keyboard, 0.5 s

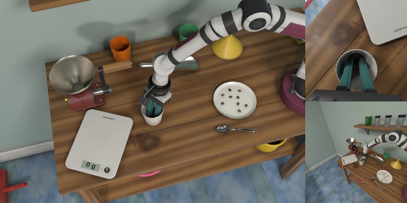R -43 1020 528, -17 97 -20, -76 0 65, 15. Camera 1040, -4 87 50, 100 4 0

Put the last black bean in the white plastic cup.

> r12
